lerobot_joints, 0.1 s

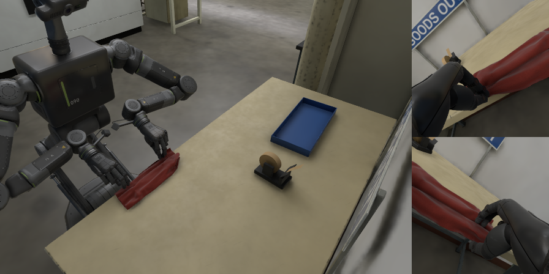R joints 51 43 -91 140 -24 -95 90, 393 -103 811, 51 5 -86, 86 0 51, 38, tips 15 20 125, 24 73 126, 7 74 126, -10 40 65, -22 40 58. L joints 53 39 -88 139 -14 -97 88, 399 88 815, 44 -5 -90, -90 0 -44, 0, tips 15 -41 125, 23 -47 125, 6 -49 126, -10 -43 56, -22 -42 51. Torso joints 223. Base. Camera 1045 -429 1592, -48 60 -64, 78 63 0
{"right_j1.pos": 50.7, "right_j2.pos": 42.5, "right_j3.pos": -91.2, "right_j4.pos": 139.7, "right_j5.pos": -24.3, "right_j6.pos": -94.8, "right_j7.pos": 89.6, "right_grip.pos": 40, "right_thumb_x.pos": 15.0, "right_thumb_y.pos": 20.2, "right_thumb_z.pos": 124.7, "right_index_x.pos": 23.9, "right_index_y.pos": 73.0, "right_index_z.pos": 125.7, "right_middle_x.pos": 6.5, "right_middle_y.pos": 74.1, "right_middle_z.pos": 125.5, "right_ring_x.pos": -10.0, "right_ring_y.pos": 40.2, "right_ring_z.pos": 65.1, "right_little_x.pos": -21.7, "right_little_y.pos": 39.6, "right_little_z.pos": 57.8, "left_j1.pos": 53.4, "left_j2.pos": 39.2, "left_j3.pos": -87.8, "left_j4.pos": 138.8, "left_j5.pos": -14.4, "left_j6.pos": -96.5, "left_j7.pos": 87.7, "left_grip.pos": 0, "left_thumb_x.pos": 14.7, "left_thumb_y.pos": -41.2, "left_thumb_z.pos": 125.2, "left_index_x.pos": 23.2, "left_index_y.pos": -47.1, "left_index_z.pos": 124.7, "left_middle_x.pos": 6.3, "left_middle_y.pos": -49.1, "left_middle_z.pos": 126.4, "left_ring_x.pos": -10.0, "left_ring_y.pos": -43.2, "left_ring_z.pos": 55.9, "left_little_x.pos": -22.1, "left_little_y.pos": -42.1, "left_little_z.pos": 50.7, "t1.pos": 222.6, "forward.pos": 0.0, "left.pos": 0.0, "turn_left.pos": 0.0}

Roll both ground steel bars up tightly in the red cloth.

{"right_j1.pos": 48.8, "right_j2.pos": 42.4, "right_j3.pos": -96.2, "right_j4.pos": 137.1, "right_j5.pos": -36.6, "right_j6.pos": -94.2, "right_j7.pos": 92.8, "right_grip.pos": 42, "right_thumb_x.pos": 14.9, "right_thumb_y.pos": 19.7, "right_thumb_z.pos": 124.8, "right_index_x.pos": 23.3, "right_index_y.pos": 74.5, "right_index_z.pos": 125.4, "right_middle_x.pos": 6.7, "right_middle_y.pos": 75.1, "right_middle_z.pos": 125.2, "right_ring_x.pos": -10.1, "right_ring_y.pos": 40.4, "right_ring_z.pos": 65.5, "right_little_x.pos": -21.4, "right_little_y.pos": 39.7, "right_little_z.pos": 58.7, "left_j1.pos": 53.3, "left_j2.pos": 39.2, "left_j3.pos": -87.9, "left_j4.pos": 138.6, "left_j5.pos": -14.5, "left_j6.pos": -96.4, "left_j7.pos": 87.8, "left_grip.pos": 0, "left_thumb_x.pos": 16.2, "left_thumb_y.pos": -58.6, "left_thumb_z.pos": 118.7, "left_index_x.pos": 21.3, "left_index_y.pos": -41.5, "left_index_z.pos": 123.1, "left_middle_x.pos": 5.6, "left_middle_y.pos": -40.1, "left_middle_z.pos": 122.0, "left_ring_x.pos": -9.8, "left_ring_y.pos": -43.5, "left_ring_z.pos": 55.6, "left_little_x.pos": -21.7, "left_little_y.pos": -42.1, "left_little_z.pos": 50.6, "t1.pos": 222.9, "forward.pos": 0.1, "left.pos": 0.0, "turn_left.pos": 0.0}
